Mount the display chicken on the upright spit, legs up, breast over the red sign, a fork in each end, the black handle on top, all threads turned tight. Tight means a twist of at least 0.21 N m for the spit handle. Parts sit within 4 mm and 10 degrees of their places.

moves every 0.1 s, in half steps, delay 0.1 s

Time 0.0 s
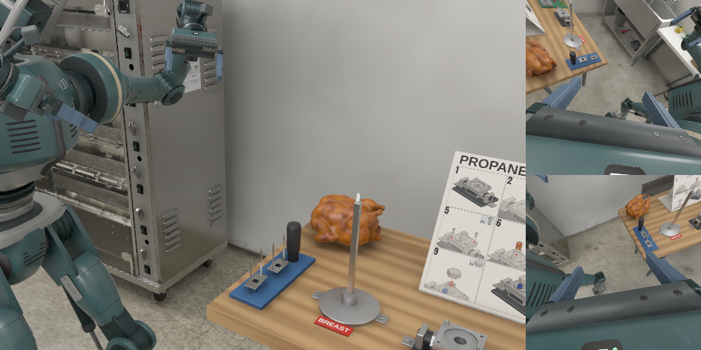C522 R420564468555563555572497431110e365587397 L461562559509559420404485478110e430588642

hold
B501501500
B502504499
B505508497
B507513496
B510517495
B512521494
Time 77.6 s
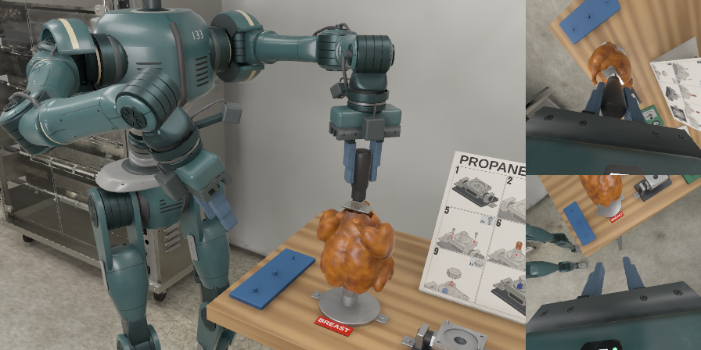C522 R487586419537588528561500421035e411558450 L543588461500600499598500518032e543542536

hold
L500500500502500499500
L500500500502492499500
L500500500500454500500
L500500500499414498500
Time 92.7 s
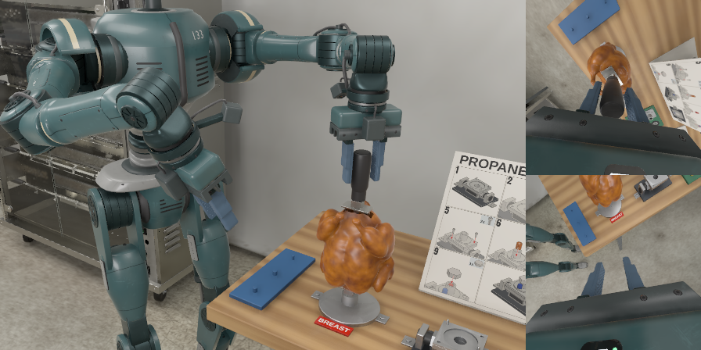C522 R487586419537589528561500421035e411558450 L543589461500600500598500518042e543542536

L498500501499402498500
L500500500499394498500
L500500500500392500500
L500500500500392500500
L500500500497394500500
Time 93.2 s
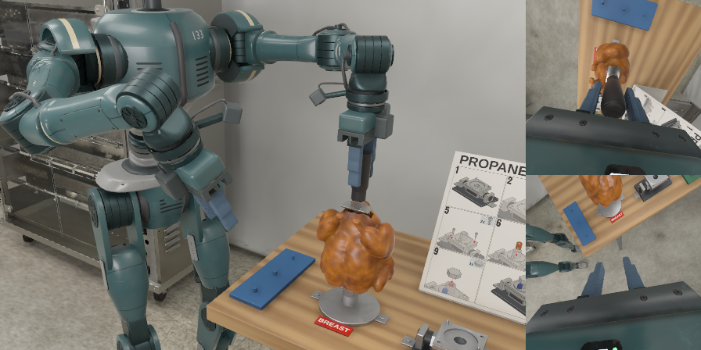C522 R487586419537589528561500421035e411558450 L543589461501600501549499587042e542542536

L500500500497392500500
L500500500499392498500
L500500500500392500500
L500500500500392500500
L500500500499392498500
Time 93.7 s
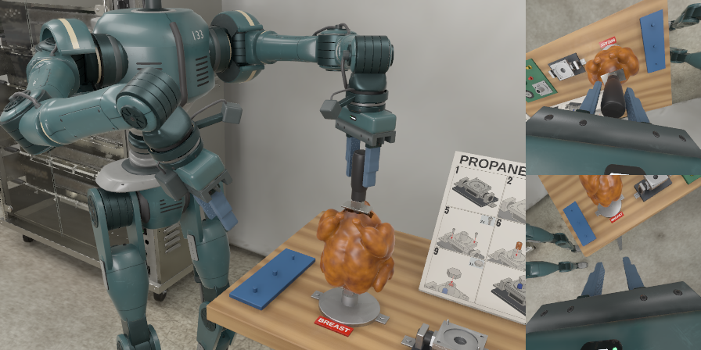C522 R487586419537588528561500421035e411558450 L543589461500600500451500587042e543542536

L500500500499392498500
L500500500499392498500
L500500500500392500500
L500500500500392500500
L500500500499392498500
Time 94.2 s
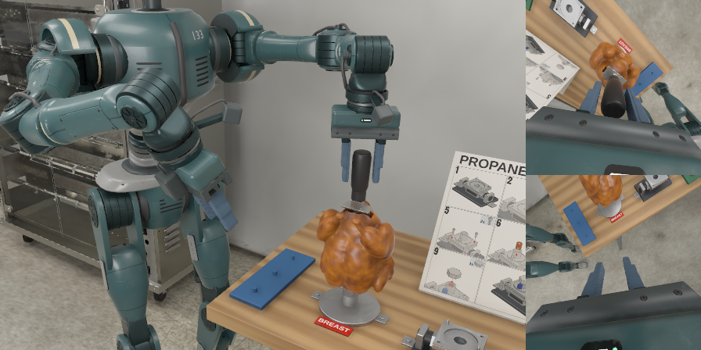C522 R487586419537589528561500421035e411558450 L543589461500600500400500503042e542542536

L500500500499392498500
L500500500499392498500
L500500500499392498500
L500500500500392500500
L500500500498392501500
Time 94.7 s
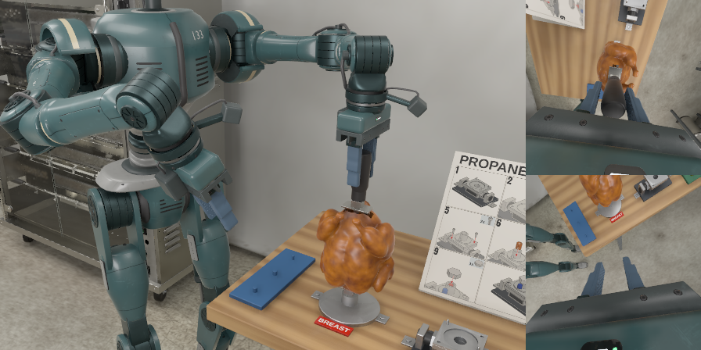C522 R487586419537588528561500421035e411558450 L543589461501600500447501415042e543542536

L500500500499392498500
L500500500499392498500
L500500500500392500500
L500500500500392500500
L500500500499392498500
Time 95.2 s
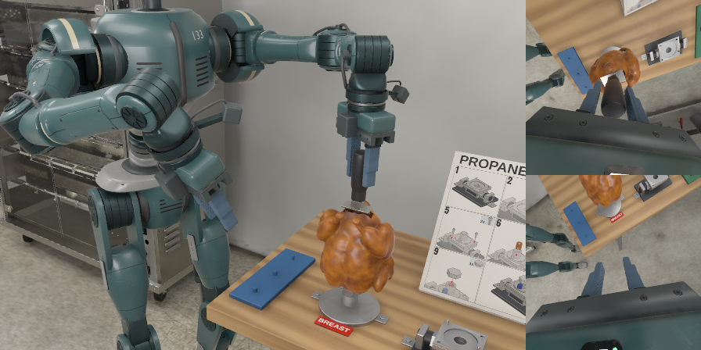C522 R487586419537588528561500421035e411558450 L543589461500600500546500411042e543542536

L500500500499390498500
L500500500500416500500
L500500500500462500500
hold
hold
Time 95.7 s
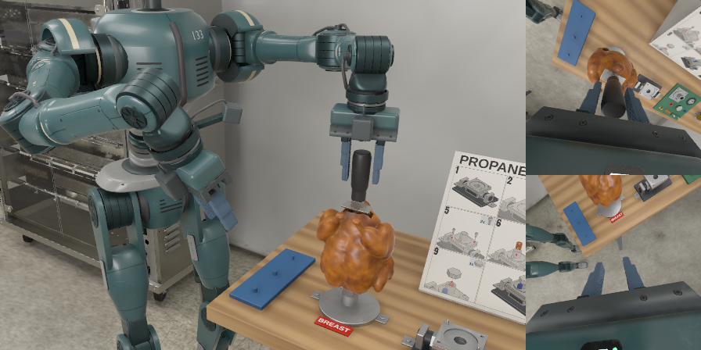C522 R487586419537588528561500421035e411558450 L543589461501600500595499470042e542542536

L500500500500500500460
L500500500500500500460
L500500500500500500463
hold
L500500500500526500500
